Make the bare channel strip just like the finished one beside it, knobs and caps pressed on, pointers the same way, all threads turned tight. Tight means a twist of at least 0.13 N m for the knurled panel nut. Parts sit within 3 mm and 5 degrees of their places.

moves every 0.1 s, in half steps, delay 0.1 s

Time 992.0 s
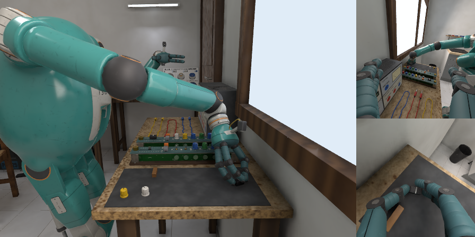C515 R539575380526576440423479440016t500480645i512506646m488519647e473508365 L487496526529508404404495471126t500575645i512426647m488426647e420543565

R499488498t500507498
R499462498
R497432504502496504500t500502500i500501501m500495499
R489410506503490510500t500501500i500502501m500496499
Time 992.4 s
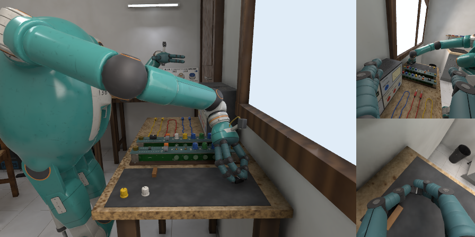C515 R539570380525576440423478440012t500483645i512503645m488520647e473504363 L487495526529508404404495471126t500575645i512426647m488426647e420543565

R472422515508470523500t500501500
R449456528516446539500
R432486534521428548500t500502499
R427496537523418547500t500503499m500495499
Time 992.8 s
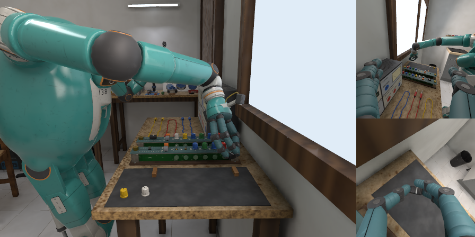C515 R531556385524586455450471418014t500481645i512505646m488520647e470495351 L487495526529507404404495471126t500575645i512426647m488426647e420543565

R428500539525414539500t500504499i500499500
R428502539527412533500i500499499m500494498
R427500537528410526500t500505498i500498499
R427502537528410519500
